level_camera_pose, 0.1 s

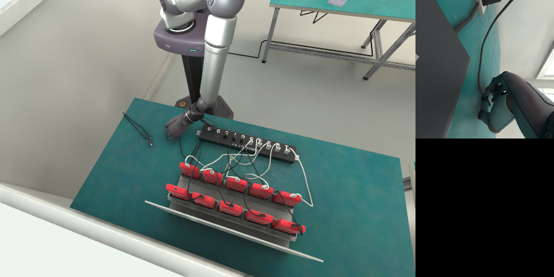R -212 753 419, -60 74 31, -54 -8 -83, 0, tips 17 36 105, 19 55 107, 7 44 66, -10 41 59, -21 41 53. Base. Camera 754, -5 89 45, 100 6 0
R447688355440574531446492417000t500500500i500500500m500500500r500500500l500500500 B500500500

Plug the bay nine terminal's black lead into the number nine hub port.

R447686355441574531446492416000t501502499i501497499m500501498r499501499l500501499
